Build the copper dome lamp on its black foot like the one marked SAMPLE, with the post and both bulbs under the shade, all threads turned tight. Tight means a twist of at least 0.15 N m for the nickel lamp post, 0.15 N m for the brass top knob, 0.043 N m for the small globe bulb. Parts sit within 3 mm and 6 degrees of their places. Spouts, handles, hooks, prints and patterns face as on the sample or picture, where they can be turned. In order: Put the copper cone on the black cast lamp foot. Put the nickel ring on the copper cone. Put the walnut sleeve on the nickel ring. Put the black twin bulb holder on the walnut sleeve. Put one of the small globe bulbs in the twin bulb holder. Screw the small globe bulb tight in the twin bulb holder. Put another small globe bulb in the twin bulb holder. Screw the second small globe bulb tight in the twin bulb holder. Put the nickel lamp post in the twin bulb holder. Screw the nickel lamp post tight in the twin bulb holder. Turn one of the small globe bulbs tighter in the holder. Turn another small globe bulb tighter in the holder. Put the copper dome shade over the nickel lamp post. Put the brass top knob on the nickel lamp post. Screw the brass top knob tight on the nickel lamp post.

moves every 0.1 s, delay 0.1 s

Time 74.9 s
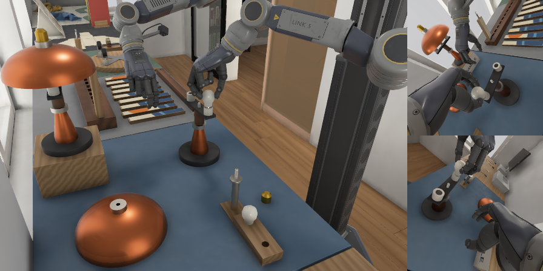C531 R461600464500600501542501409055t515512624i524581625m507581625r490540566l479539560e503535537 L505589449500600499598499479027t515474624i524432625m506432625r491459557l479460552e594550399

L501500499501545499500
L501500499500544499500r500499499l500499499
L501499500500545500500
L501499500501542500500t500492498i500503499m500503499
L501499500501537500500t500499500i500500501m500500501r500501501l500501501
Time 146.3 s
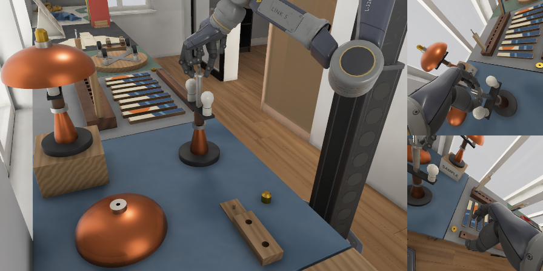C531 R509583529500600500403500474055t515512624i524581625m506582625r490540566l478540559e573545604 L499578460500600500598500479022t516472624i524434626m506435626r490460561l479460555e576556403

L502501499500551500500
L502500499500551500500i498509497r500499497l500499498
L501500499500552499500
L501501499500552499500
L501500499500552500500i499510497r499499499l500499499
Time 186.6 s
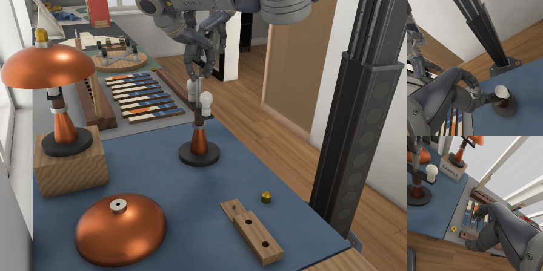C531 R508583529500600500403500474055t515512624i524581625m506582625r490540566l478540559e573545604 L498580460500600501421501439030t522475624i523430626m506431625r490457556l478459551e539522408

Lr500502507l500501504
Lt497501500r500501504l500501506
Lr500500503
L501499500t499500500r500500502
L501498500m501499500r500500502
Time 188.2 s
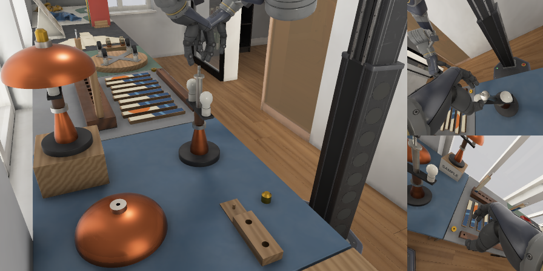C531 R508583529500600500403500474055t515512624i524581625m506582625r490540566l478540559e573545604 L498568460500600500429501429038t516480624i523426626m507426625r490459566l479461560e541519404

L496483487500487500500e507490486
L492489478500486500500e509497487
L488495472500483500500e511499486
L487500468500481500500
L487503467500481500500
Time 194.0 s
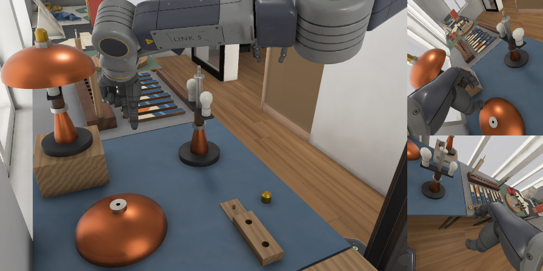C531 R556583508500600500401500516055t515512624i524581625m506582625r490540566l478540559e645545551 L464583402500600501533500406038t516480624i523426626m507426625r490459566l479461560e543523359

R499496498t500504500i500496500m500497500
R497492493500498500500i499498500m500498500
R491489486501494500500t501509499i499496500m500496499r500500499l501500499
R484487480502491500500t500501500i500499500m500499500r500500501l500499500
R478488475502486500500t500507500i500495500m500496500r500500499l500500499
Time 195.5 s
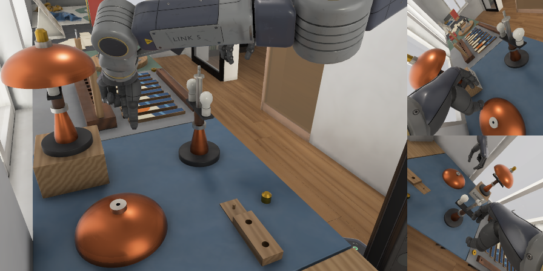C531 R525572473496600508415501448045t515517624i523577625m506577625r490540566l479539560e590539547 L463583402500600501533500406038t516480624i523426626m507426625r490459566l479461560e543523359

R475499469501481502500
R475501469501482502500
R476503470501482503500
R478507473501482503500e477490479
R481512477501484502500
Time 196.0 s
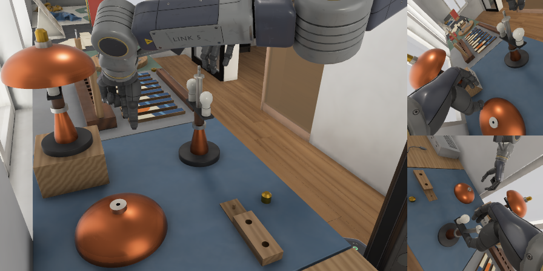C531 R510572456490599509438501422045t515517624i523577625m506577625r490540566l479539560e573533537 L463583402500600501533500406038t516480624i523426626m507426625r490459566l479461560e543523359

R487515485501487502500
R494517492500490502500
R499514498500493502500
R501508501500496501500
R502503502500498500500
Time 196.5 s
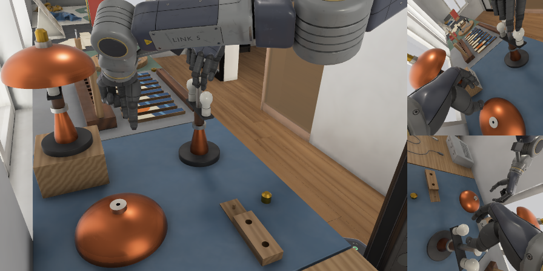C531 R503580448485599508458501409045t515517624i523577625m506577625r490540566l479539560e568533529 L463583402501600501533500406038t516480624i523426626m507426625r490459566l479461560e543524359

R502501501
hold
hold
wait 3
R502499502
hold
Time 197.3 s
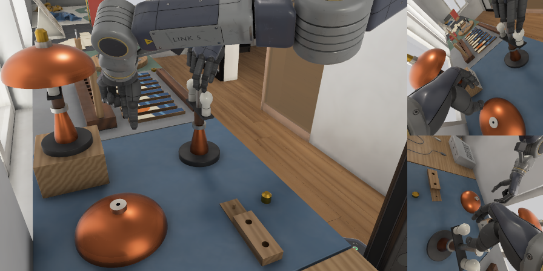C531 R503581448485599508459501409045t515517624i523577625m506577625r490540566l479539560e568533529 L463583402501600501533500406038t516480624i523426626m507426625r490459566l479461560e543524359

hold
hold
R502501501
R502504501
R502509500
R502513500
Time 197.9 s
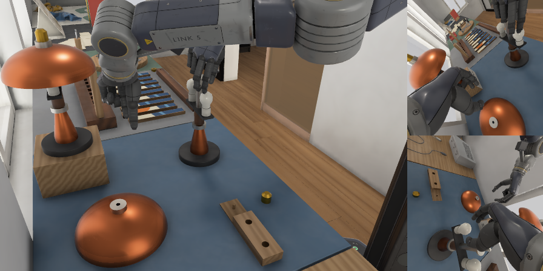C531 R504582448485599508459501409045t515517624i523577625m506577625r490540566l479539560e569534530 L463583402501600501533500406038t516480624i523426626m507426625r490459566l479461560e543524359

R502515500
R502514501t500504500i500496500m500496500
R502510501t500505500i500495500m500495500
R502505501500500501500m500495500e500500500
Rt500504500i500495500m500495500
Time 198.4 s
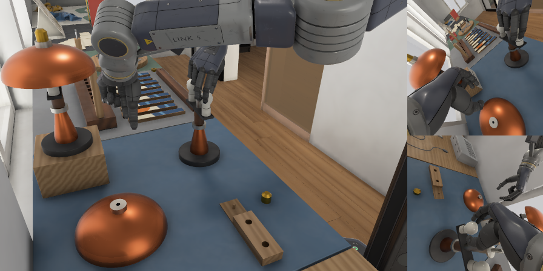C531 R504589448485599508459501409037t515521624i523573625m506573625r490540566l479539560e570537528 L463583402501600501533500406038t516480624i523426626m507426625r490459566l479461560e543524359

R501500500t500503500i500495500m500495500
Rt500503500i500501500m500498500
Rt500504500i500502500m500501500
R502500502500502500500
R502500501500505500500t499500500i500499500m500498500
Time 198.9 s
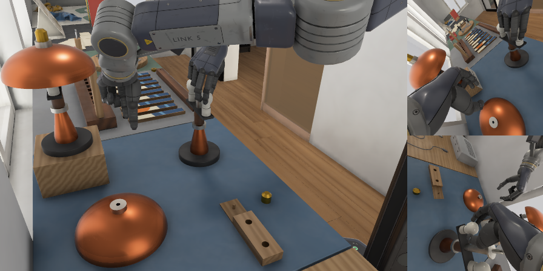C531 R504590448484598508459501409032t516525624i524572625m506570625r490540566l479539560e570537529 L463583402501600501533500406038t516480624i523426626m507426625r490459566l479461560e543524359

R502500500500514500500t500503499i500496499m500495499r500500498l500500498
R501500500500524500500r500500497
R501499500500533500500t500504499r500500497l501500497
R501499500500539500500t500505499r500500497
R501499500499542500500t500506499i499496500m500496499r500500497l501501498e496510475
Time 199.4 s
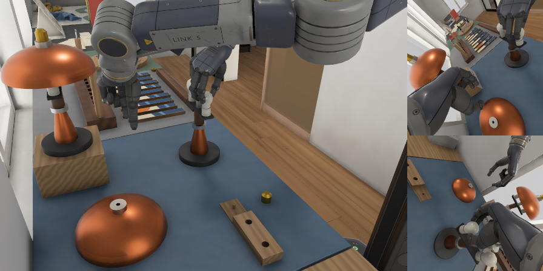C531 R504590448489598514426501433029t515526624i524571625m506570625r490540563l479539557e571540526 L463583402501600501533500406038t516480624i523426626m507426625r490459566l479461560e543524359

R500499500500541501500t501507499m500495499r500500497l500500498
R500499501500536501500i499495499m500494498r500500497l500500498
R501500500500529500500i499496499m500496499r500500497l500500498
R501500500500517500500t503505499i499497499r500501497l500501498
Rt503507499l500501498
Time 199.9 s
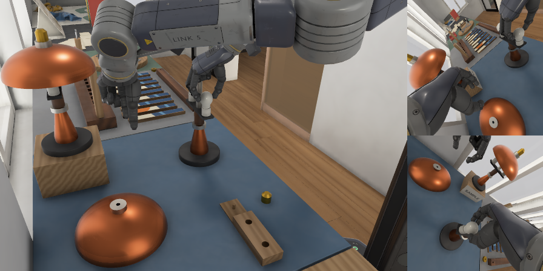C531 R504590448499599517400501491028t513526624i524570625m507569625r490540559l479540554e569544513 L463583402501600501533500406038t516480624i523426626m507426625r490459566l479461560e543523359

R502499501t504508498i500496499l500501498
R502499501500500500500r499501499
R501500501500501500500t504510498i499495499m499495498l500501499
R501500501500506500500t504515496i498492498m499492497r500501499
R501499501500512500500r500502499e494496490
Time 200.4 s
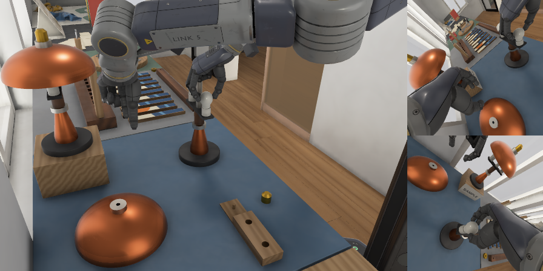C531 R504590448500599517400501494027t514527624i524570625m506568625r490542557l478542551e568544511 L463583402501600501533500406038t516480624i523426626m507426625r490459566l479461560e543523359

R501499500500516500500t505517495i499490498m500491497
R501500501500517500500
R501500501500516500500
R501499501500514500500
R501499500500510500500t509517495m500493498
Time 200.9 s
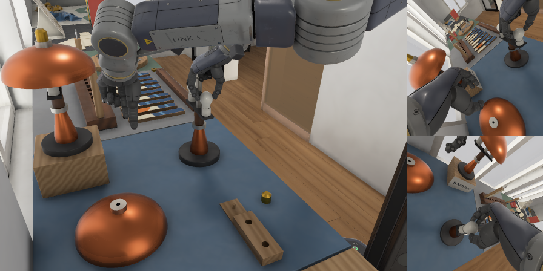C531 R504590448504599516403500522025t511528624i525569625m506567624r490543556l478542551e566543504 L463583402501600501533500406038t516480624i523426626m507426625r490459566l479461560e543523359

R501500500500505500500t507513497i498493499m500495499
Rt502504500i499498500m500498500
Rt500499500i500501500m500501500
R502500500500499500500t500498500i500502500m500502500
Rt501497500i500503500m500503500
Rt501496500i500504500m500504500
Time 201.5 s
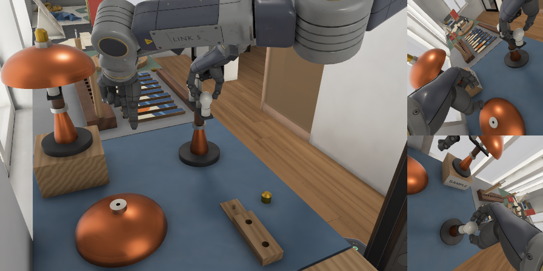C531 R504590448505599516404500528029t510526624i525571625m506568625r490543556l478542551e565543502 L463583402501600501533500406038t516480624i523426626m507426625r490459566l479461560e543523359

Rt502493500i499506500m500507500r500498503l501498502
Rt503494500i499503500m500506500r500499503l500499503
Rr500498507l500498506
Rr500500504l500500504 Lt499505500i500495500m500495500
R501496501t501499500r500500504 L501498498500499500500t499509500i500491500m500491500
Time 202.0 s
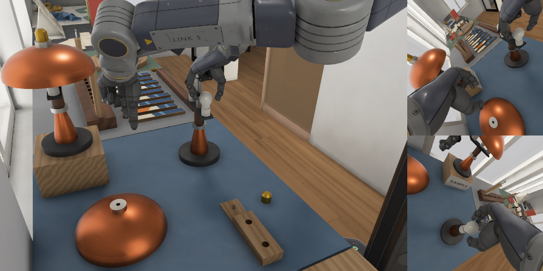C531 R504590448505599516404500528043t513519624i524576625m506576625r490542559l478540554e565543502 L463583402501600501533500406038t516480624i523426626m507426625r490459566l479461560e543523359

R500492502r500501504l501500502 L499498495500498500500
R500486502r500500504 L497503492500495500500
R500481502499499500500i500501500 L497509491500491500500
R495481501499496500500r500499501l500500501 L498513491500486500500
R489484501498492500500l500499501 L498513491500483501500
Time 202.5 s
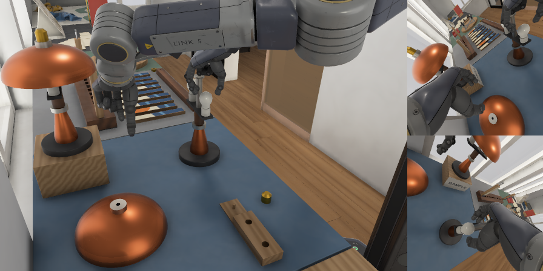C531 R504584448505599516404500527044t514518624i524576625m506576625r490541566l479540558e564541502 L462585398501600501540501409056t514488624i523418626m507418625r490459566l479461560e544524358

R484487502497488500500e495491511 L498514491499482501500
R481489503496485500500e496491514 L497514491499481500500
R478489505495483501500 L498515492500481500500
R477490506494482500500 L497515492500481501500
R477490508494482500500 L498515493500482500500e504503497
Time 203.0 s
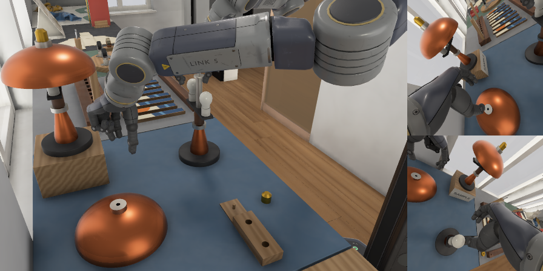C531 R495578448502599512400501507044t514518624i524577625m506576625r490540566l478539559e562537508 L460592393501600500566500425056t514489624i523418626m507418625r490459566l479461560e550529353

R478490510494482500500 L498514492500482500500
R483491514495483499500 L498515492500481501500
R489491518496484499500 L498515493500481500500
R497493522496483499500 L498515493500481500500
R505495525495483498500 L498515493499481500500
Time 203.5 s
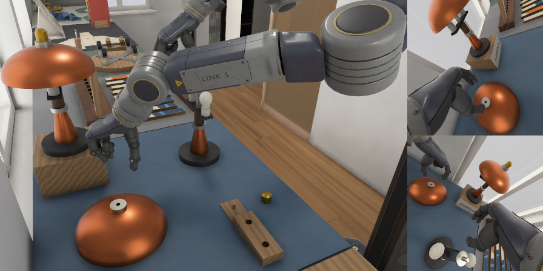C531 R483573454502600502404502471044t514518624i524577625m506576625r490540566l478539559e563535516 L458602388500600501590500456056t514489624i523418626m507418625r490459566l479461560e552531351

R511498525495482498500e512503522 L499515494499481500500
R515500524495482498500e511503520 L498515494500481501500
R517503522496481497500 L498516494500481501500
R518505520496481496500 L499517494500481500500
R516508518496483497500 L499516495500482500500e492502514
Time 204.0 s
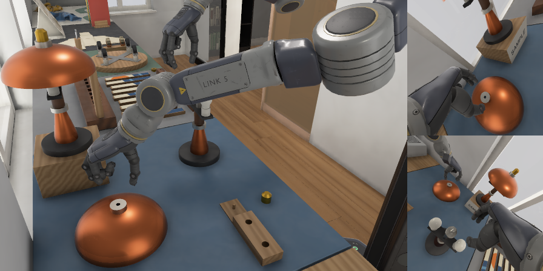C531 R488572466507600495419502441044t514518624i524577625m506576625r490540566l478539559e569537527 L456611384500600500599500490056t514489624i523418626m507418625r490459566l479461560e551533354

R513512514497485497500 L500514497500483500500
R509513508498487497500 L500511499500486500500
R504513504499489497500 L501510500500489500500
R502510501499492498500 L502506500500492500500
R501505500499496499500 L502503501500495500500
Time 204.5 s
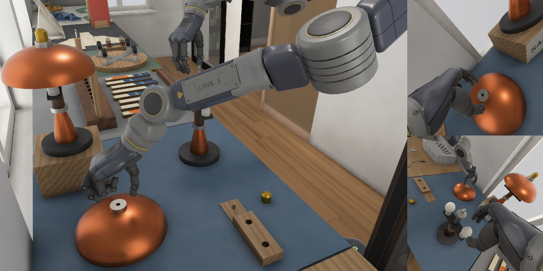C531 R494579473514599492438503421044t514518624i524577625m506577625r490540566l478539559e571539528 L455619383500600500598500518056t514489624i523418626m507418625r490459566l479461560e548535360

R502502501500498500500
hold
hold
R501500500
hold
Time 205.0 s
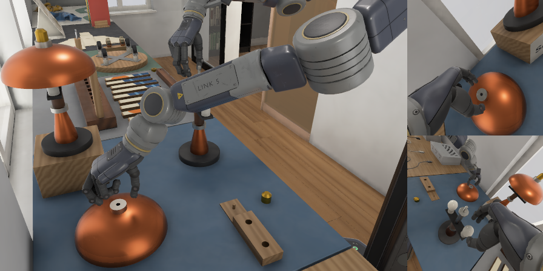C531 R494580473515599492442503419044t514518624i524577625m506576625r490540566l478539559e571539527 L455620383500600500597500522056t514489624i523418626m507418625r490459566l479461560e548535362

R501499500 L501499500
hold
hold
R502501501
R502504501
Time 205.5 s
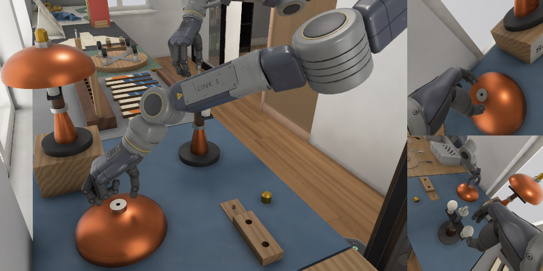C531 R494580472515599492442503419044t514518624i524577625m506577625r490540566l478539559e570539527 L455620383500600500598500522056t514489624i523418626m507418625r490459566l479461560e548535362

R501510500
R501514500
R502515500500501500500
R501514500t501504500i500496500m500496500
R501510500i500495500
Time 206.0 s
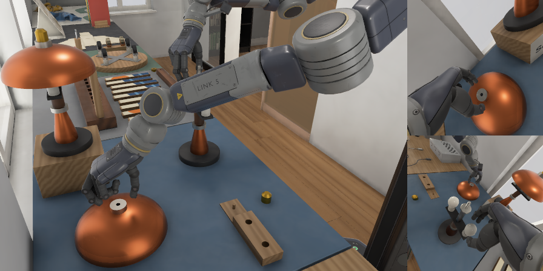C531 R494587472515599492441503419044t514518624i524577625m506576625r490540566l478539559e571541526 L455620383500600500598500522056t514489624i523418626m507418625r490459566l479461560e548535362

R502505500i500495500m500496500
R502502500t500503500i500495500m500496500
Rt500503500i500495500m500496500
R501500501i500495500m500496500
Rt500503500i500495500m500495500
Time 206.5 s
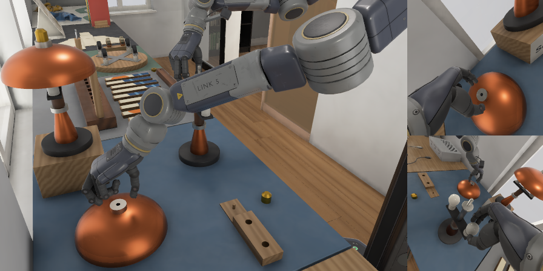C531 R494590472515599492441503419031t515523624i524568626m506569625r490540566l478539559e572542525 L455620383500600500598500522056t514489624i523418626m507418625r490459566l479461560e548535362

R502499501500502500500i499500500m500501500
R502499501500505500500i499498499m500499499
R502500502500514500500t500506499i499496499m500497499r500500497l501501498e508504507
R502500502500524500500t501508498i499494498m500495498
R503500502500533500500r500500497l501500497
R503500502500539500500t500508499i499493499m500495499r500500497l500500498
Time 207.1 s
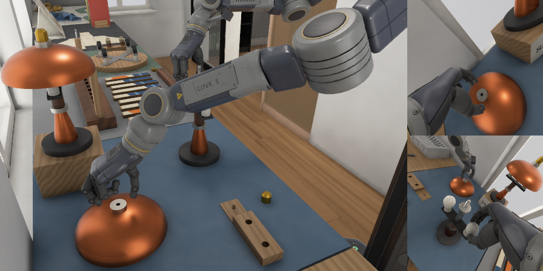C531 R494590472514599489426503433029t515525624i524568625m506569625r490540564l479540558e576544528 L455620382500600500598500522056t514489624i523418626m507418625r490459566l479461560e548535362

R503499501500542500500r500500497l500500498
R503499501500541500500r500500497l500500498
R503500501500536500500t501508498m500494498r500500497l501501498
R502500501500529500500
R502499501500517500500t503508498r500501497l500501498
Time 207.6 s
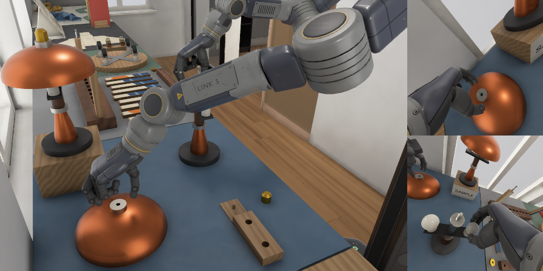C531 R494589472504598483400503493028t514525624i524567626m506569625r490540560l479540555e583553525 L455620383500600500598500522056t514489624i523418626m507418625r490459566l479461560e548535362

R502499501500506500500
hold
Rt504508498r499501499l500501499
R502499501500501500500t505510498i499493498m499493498
R502499501500506500500t505516496i499490497m499491497r500502499
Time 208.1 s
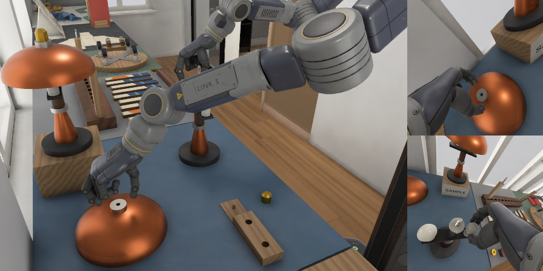C531 R494589472500598482401503514028t514525624i524567626m507569625r490541557l478541552e583554523 L455620383500600500598500522056t514489624i523418626m507418625r490459566l479461560e548535362

R502500501500512500500m499490497e496499496
R502500501500516500500t505518496i498489497m500490497r500501499
R502500500500517500500
R502500500500516500500t507517496
R502500500500514500500t509517495
